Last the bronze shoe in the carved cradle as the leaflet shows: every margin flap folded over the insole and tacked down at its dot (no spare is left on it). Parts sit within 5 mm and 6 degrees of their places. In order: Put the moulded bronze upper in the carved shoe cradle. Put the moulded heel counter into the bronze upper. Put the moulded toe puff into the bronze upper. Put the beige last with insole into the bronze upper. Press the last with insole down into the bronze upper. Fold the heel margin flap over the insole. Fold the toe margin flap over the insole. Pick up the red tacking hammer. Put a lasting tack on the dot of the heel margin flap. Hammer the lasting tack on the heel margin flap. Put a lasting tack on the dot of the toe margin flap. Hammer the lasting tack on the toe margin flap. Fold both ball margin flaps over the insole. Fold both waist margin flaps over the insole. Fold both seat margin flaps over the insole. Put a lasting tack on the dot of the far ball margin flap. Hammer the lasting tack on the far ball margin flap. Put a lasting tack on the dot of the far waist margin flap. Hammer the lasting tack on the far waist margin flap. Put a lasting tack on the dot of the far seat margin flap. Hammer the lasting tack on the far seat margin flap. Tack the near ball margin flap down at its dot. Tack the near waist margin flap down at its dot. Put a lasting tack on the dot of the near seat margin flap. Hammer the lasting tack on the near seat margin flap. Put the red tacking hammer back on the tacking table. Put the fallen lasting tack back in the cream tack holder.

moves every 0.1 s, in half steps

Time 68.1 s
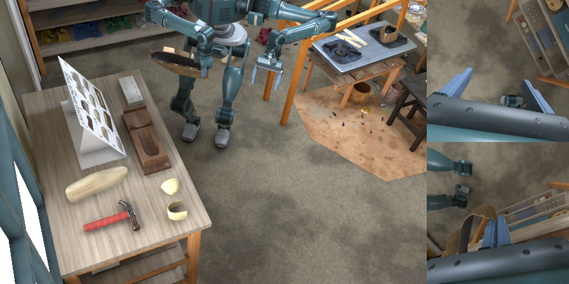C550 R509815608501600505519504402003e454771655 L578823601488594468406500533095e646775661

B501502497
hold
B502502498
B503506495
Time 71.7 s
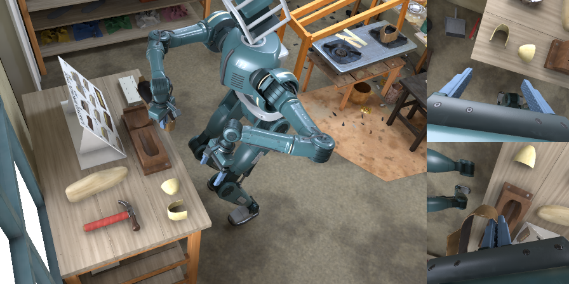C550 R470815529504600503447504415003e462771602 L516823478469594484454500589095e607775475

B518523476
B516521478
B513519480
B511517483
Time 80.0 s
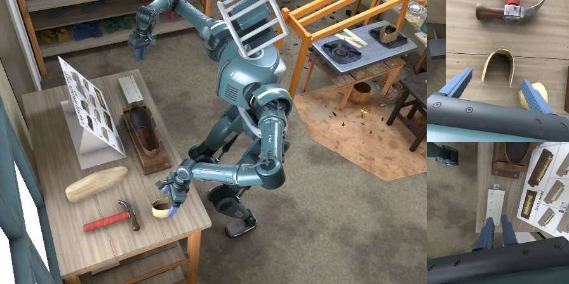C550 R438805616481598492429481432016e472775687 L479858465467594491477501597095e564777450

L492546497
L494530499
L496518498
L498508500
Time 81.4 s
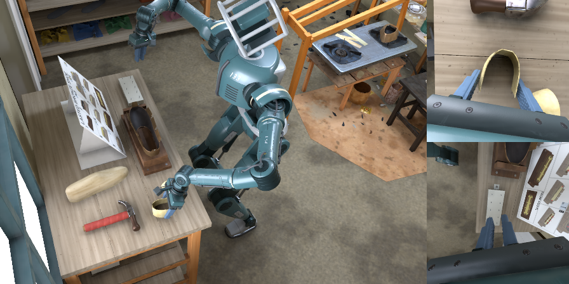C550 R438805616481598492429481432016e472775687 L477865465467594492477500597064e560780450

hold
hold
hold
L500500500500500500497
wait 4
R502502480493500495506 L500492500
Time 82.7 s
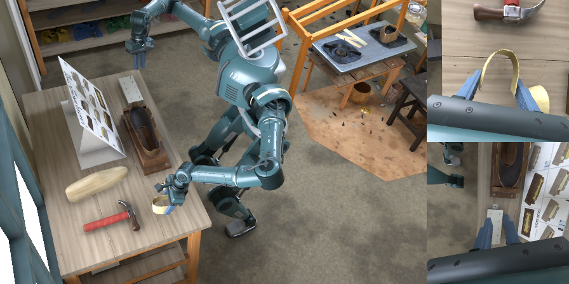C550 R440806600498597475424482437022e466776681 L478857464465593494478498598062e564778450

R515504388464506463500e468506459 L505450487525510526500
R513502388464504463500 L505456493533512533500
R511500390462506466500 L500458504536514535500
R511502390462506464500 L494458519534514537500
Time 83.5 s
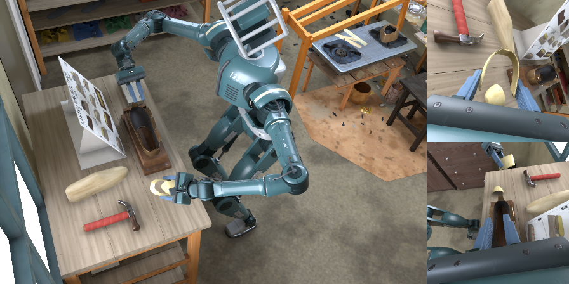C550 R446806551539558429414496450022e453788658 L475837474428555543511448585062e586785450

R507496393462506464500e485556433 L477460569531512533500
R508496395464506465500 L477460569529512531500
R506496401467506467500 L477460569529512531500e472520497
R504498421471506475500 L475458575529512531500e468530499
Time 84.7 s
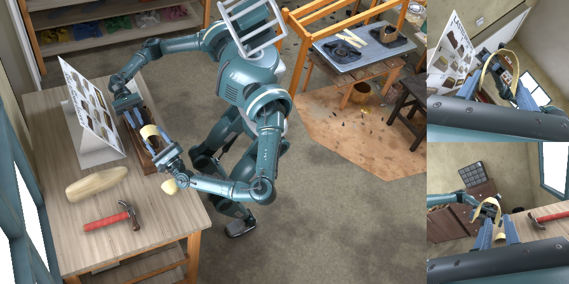C550 R447805521548513413412510453022e452807637 L461810516438461568573439530062e563812455

hold
L500500500500500500500
hold
R500500498
R503498490
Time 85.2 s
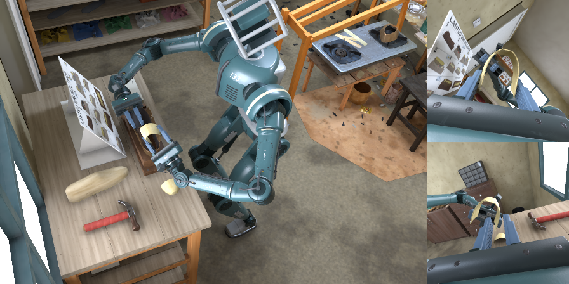C550 R448805521548513413412510453022e452807637 L461810517439459568574439529062e562813455

R506498481502500500500
R509500471504500502500
R511500465
R511502469
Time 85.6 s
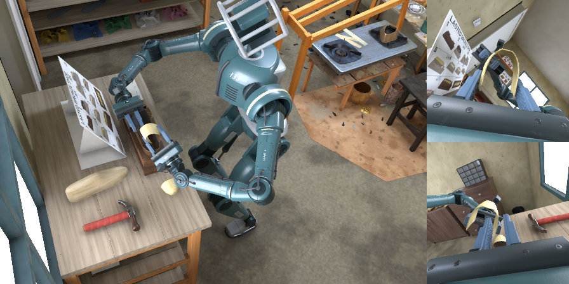C550 R449805515548515413412510453022e451806632 L461810517439459568574439529062e562813455

R510502479
R505500489
R502500496502502500500
hold
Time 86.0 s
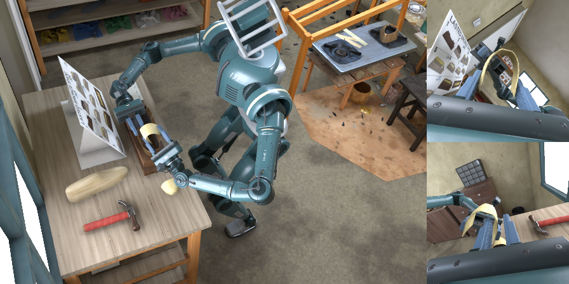C550 R451805512547515413412511454022e451806629 L461810517439459568574439529062e562813455

R500500500500500500500
hold
R500500500500500500478
hold
hold
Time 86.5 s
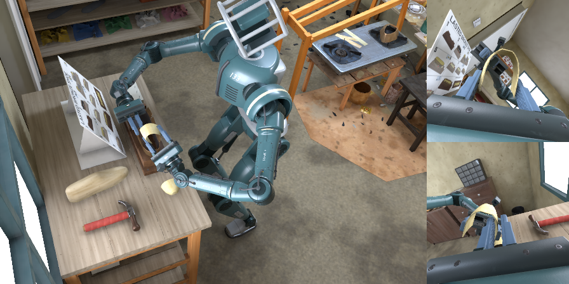C550 R451805512547515413412511454009e451806629 L461810517439459568574439529062e562813455

hold
hold
hold
hold
hold
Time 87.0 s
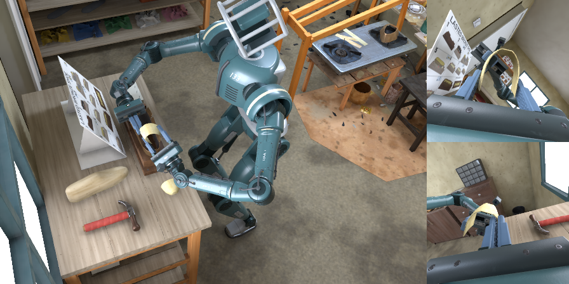C550 R451805512548515413412511454003e451806629 L461810517439459568574439529063e562813455

L502498502500500500523
hold
hold
L500502500
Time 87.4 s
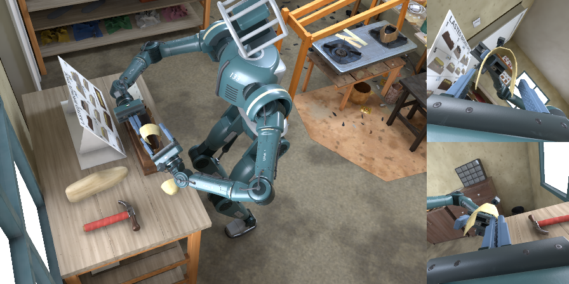C550 R451805512547515413412511454003e451806629 L461810517439459568574439529086e562813455

hold
hold
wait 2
L505504493
L518512480
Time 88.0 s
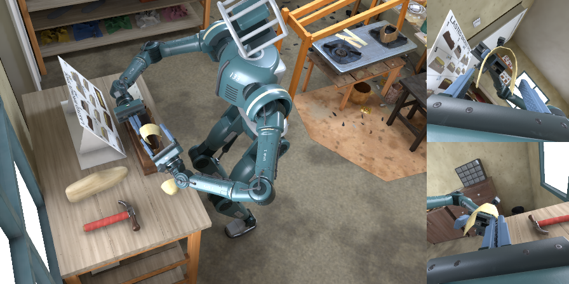C550 R451805512547515413412511454003e451806629 L462810516439459568574439529086e563812455

R502502500 L532522463498500500500
R502502500502498502500 L545528449494502501500
R502506502509496509500 L547524451484506500500
R504510504520490520500 L539512464470510499500
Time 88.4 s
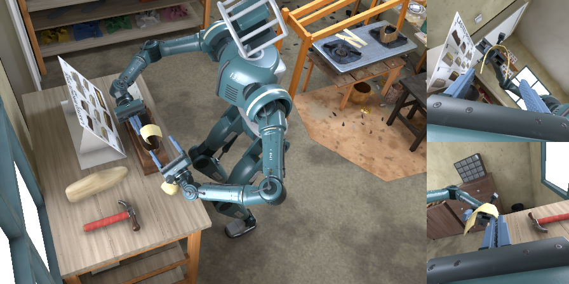C550 R451806512548522415412509452003e451804629 L472816506441466573574442533086e571808453

R509512507529486527500 L528500477458514500500e519448486
R509512507533484533500 L524494484450516501500e513442487
R507510509536484535500 L524494484448516501500e515450490
R507508511538484536500 L524494484450514501500
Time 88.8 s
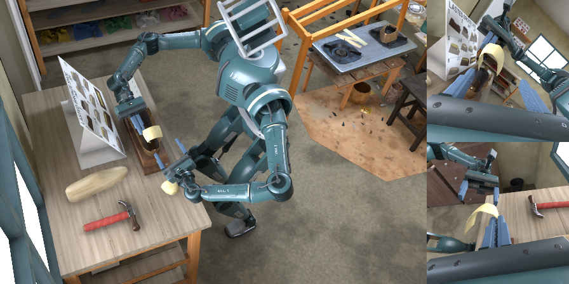C550 R453809514548554431418501443003e449790624 L477815502451496587579456543086e575797450

R505506512538484536500 L524494482450514501500
R503504512538482534500 L524494482448516499500
R503506512538482534500 L522494480448516499500
R503512514536484535500 L522496478448516501500
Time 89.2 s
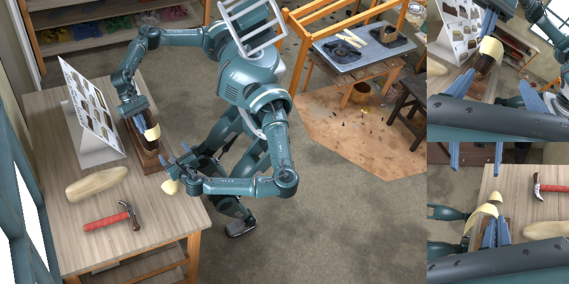C550 R454810517536582457426497433003e451775614 L482813497461531587584474547086e578789450

R501520514536484535500 L524496476448516501500
R501526514536484537500e525454449 L524494476450516499500
R501538512536482537500e529460445 L524494474450516499500
R499550512536482535500e529478445 L524492474448514501500
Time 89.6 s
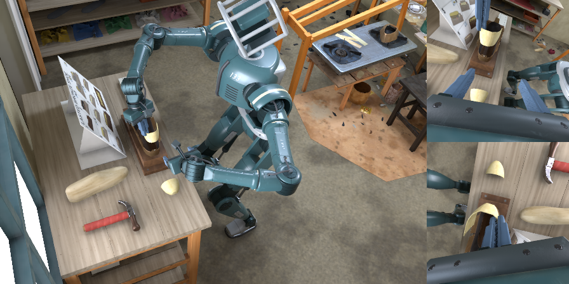C550 R454817520515598485436498423003e456765603 L488812491471562572590492543086e578785449

R499550512531486529500 L523492472448514501500
R501540510524490522500 L523492470450516499500
R501524506514494515500 L521490470450516499500
L521490470448514499500
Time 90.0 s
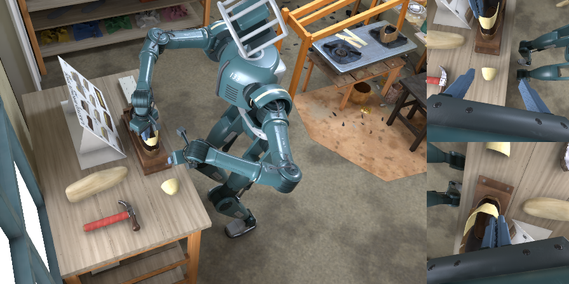C550 R454825521501600501441501419003e460764595 L493810484478586546594507532086e577781449

L521488470448516501500
R500500500 L521488470450516501500
L521488470450514499500e498480500
L521486470450514499500
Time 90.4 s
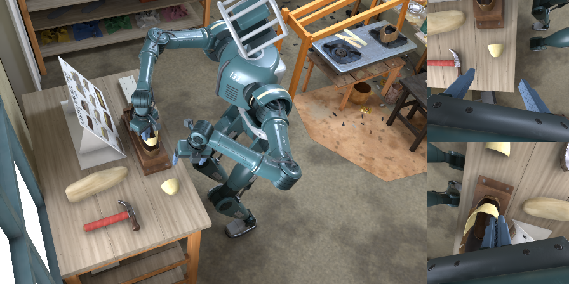C550 R454825521501600501441501419003e460764595 L497807478481597511597517516086e576777450

L517486472456514500500
L514490479468510499500
L509494487482506498500
hold
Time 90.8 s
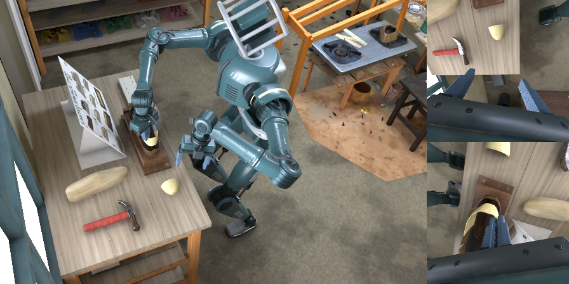C550 R454825521501600501441501419003e460764595 L500805474481598492598519505086e575775450

L500500500498500500500
hold
hold
R500510500502500500500
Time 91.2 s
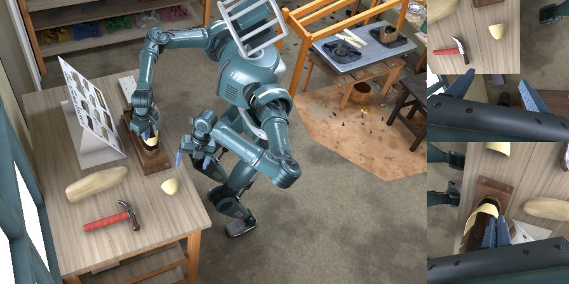C550 R454825521501600501441501419003e460764595 L500805474481598491598519506086e575775450

R500522500504500500500
R500538502504500500500
R498548504504500500500
R500548502504502500500
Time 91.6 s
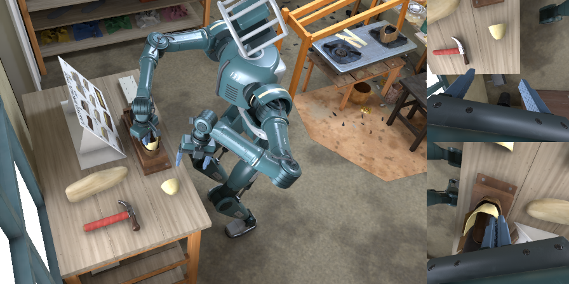C550 R454834522501600504441504419003e460768594 L500805474481598491598519506086e575775450

R502542498
R502534498502500502500
R502528498
R502518496
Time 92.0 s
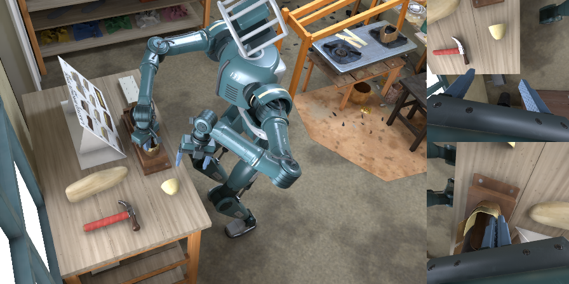C550 R454841521501600506441505420003e460772591 L500805474481598491598519506086e575775450

R500510498
hold
hold
hold
R500500500500500500510
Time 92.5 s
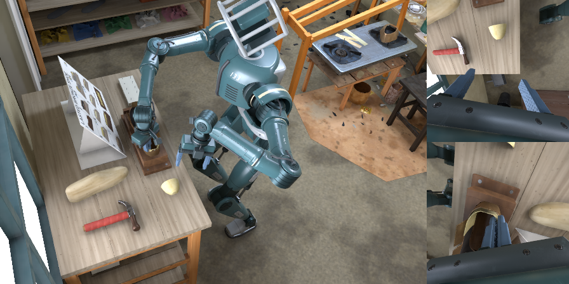C550 R454842521501600506441505420003e460773591 L500805474481598492598519506086e575775450

hold
hold
hold
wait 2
R500498502498500500487
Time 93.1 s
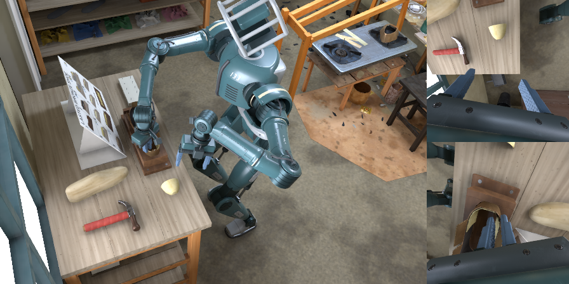C550 R454842521501600506441505420013e460773591 L500805474481598492598519506086e575775450

R503496506
R508496515496500500500
R517500526492500501500
R519510526492500501500
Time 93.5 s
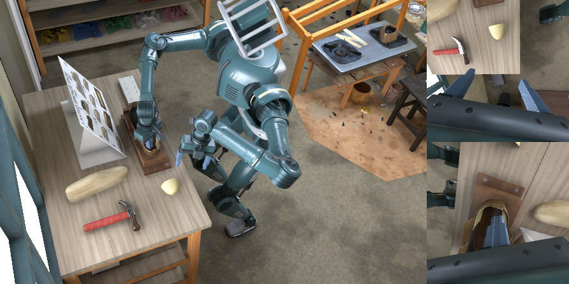C550 R457842525500600501441501420000e458771597 L500805474481598492598519506086e575775450

R514522515
R508524501498500498500
R507518489
R507508485500500500500
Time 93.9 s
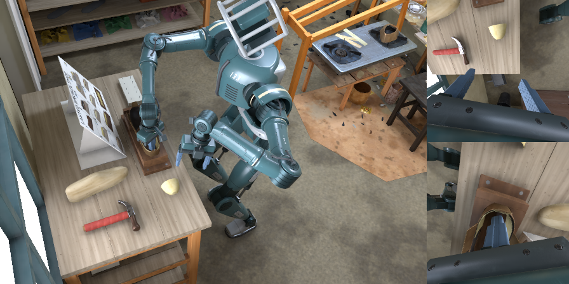C550 R459846525501600499441500420000e457773598 L500805474481598491598519506086e575775450

R507502487
R503500494
R502500498
hold
hold
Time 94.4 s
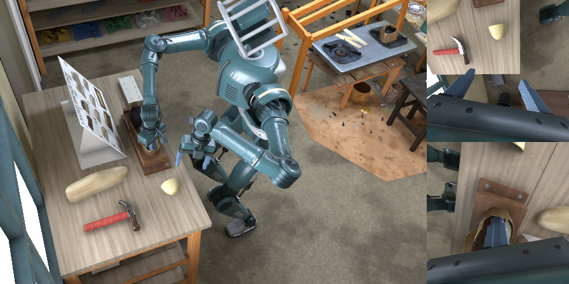C550 R459846524500600500441500420000e457773596 L500805474481598491598519506086e575775450

R498488502 L491518509506496499514
R497472506 L482540518514492497500
R495448515500500502500 L471568529522486496500
R493430527 L460586538528480495500
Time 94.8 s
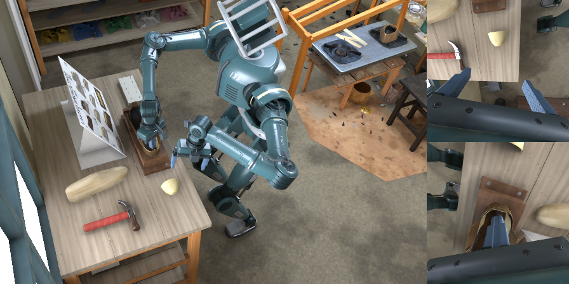C550 R459840525500600500441500419000e457769599 L496814477483599500598516513100e572777449

R487434552498502502500 L454594543530478495500
R482448578498504504500 L454596543530478495500e462522502
R478458599498506504500 L454596543532478495500
R476464607498506504500e489466612 L456590541530478495500
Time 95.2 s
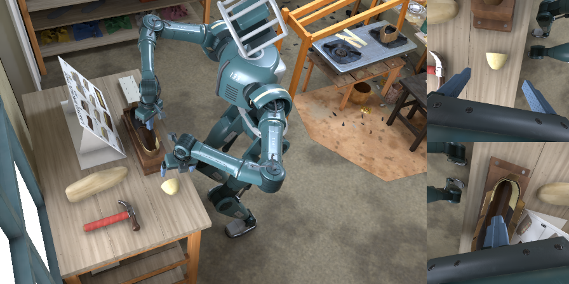C550 R455827541497600498439496421000e453761616 L486835487486597520594506533100e564783450

R475468609497506506500e497470615 L465572534524482498500
R475468611497506506500e504480618 L476548522516488498500
R475468611499508506500e512488617 L489522511508494499500
R475470611499508506500e520498617 L496506502
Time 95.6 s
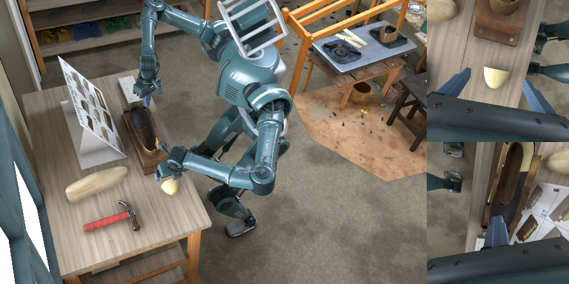C550 R450820565491600495435491425000e454756642 L481846492486594531591499542100e558788450

R475470611499506506500e528506616
R475468609499506506500e537506613
R473466609499506506500
R473468609497506506500 L500500500
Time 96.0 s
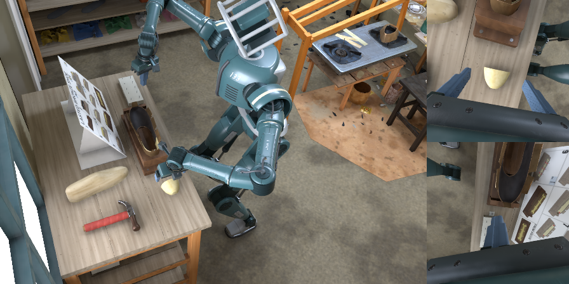C550 R444813590486599493432486428000e462758667 L481846492486594531591500542100e559788450

R473468611497506506500
R476470607498506504500
R480476582498504504500
R486484558500502504500
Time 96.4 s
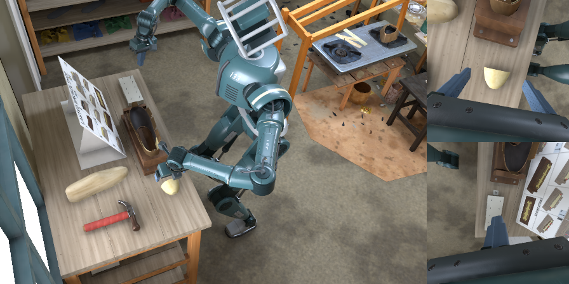C550 R439806612482598491430480431000e473766686 L481846492486594531591500542100e559788450

R491492531502502502500
hold
L500500500
hold
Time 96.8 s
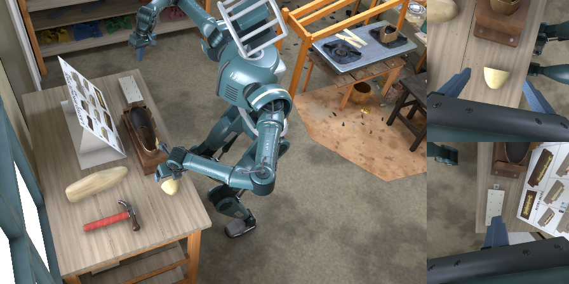C550 R438805616481598492430480432000e475768688 L481846492486594531591500542100e559788450

L500502500
L500514502
L500532502
L498550504
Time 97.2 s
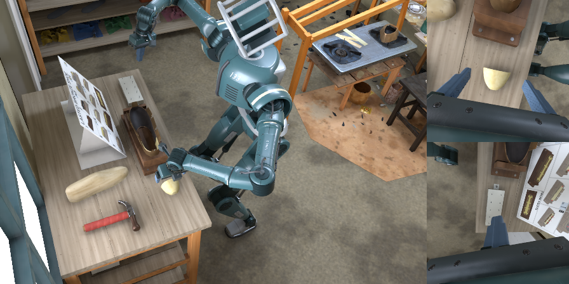C550 R438805616481598492430481432000e475768688 L481850492486594531591500542100e558789450

L499562506
L499558506
L497546506
L498532504498498502500
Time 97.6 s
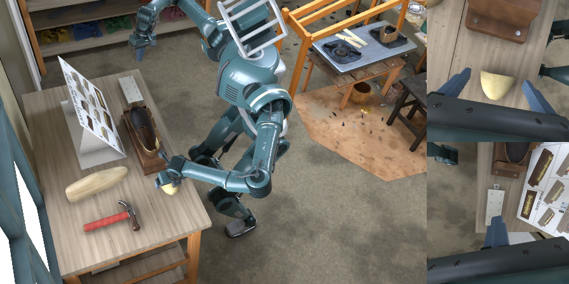C550 R438805616481598492430481432000e475768688 L480862494486594531591500542100e556794451

L498520504
L500508502500500500500
hold
hold
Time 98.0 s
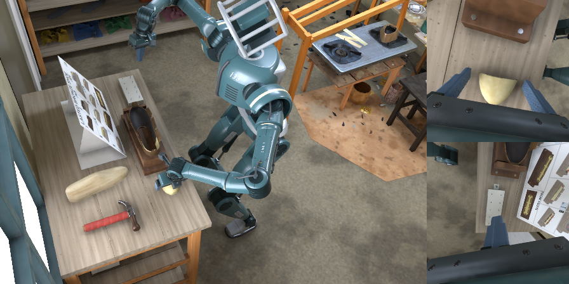C550 R438805616481598492430481432000e475768688 L480865494485594531591500542100e556795451

hold
hold
L500502500
L500504502500502500469
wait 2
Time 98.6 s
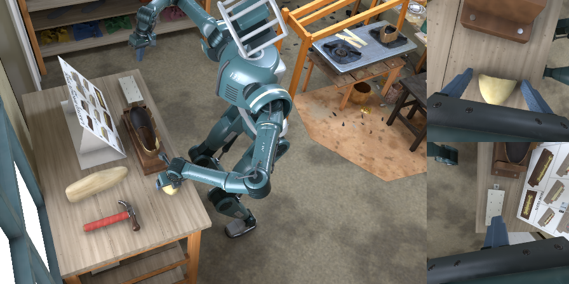C550 R438805616481598492430481432000e475768688 L480865494485594531591500542089e556795452

hold
hold
hold
hold
